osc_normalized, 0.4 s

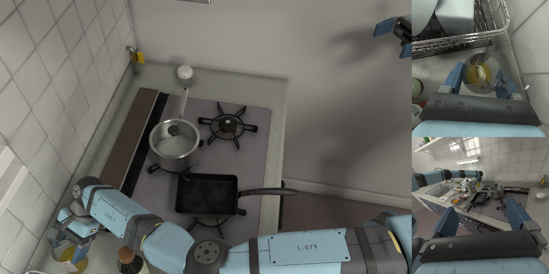R 483 -92 411, 21 97 -7, 98 -22 -4, 94. L 583 863 91, -29 65 -71, 92 40 0, 63. Camera 124 743 975, 51 -34 -79, -56 -83 0

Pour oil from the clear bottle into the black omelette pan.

[0.000, 0.000, 0.000, 0.000, 0.000, 0.000, -1.00, -0.001, 0.003, 0.146, 0.000, 0.000, 0.000, -0.13]
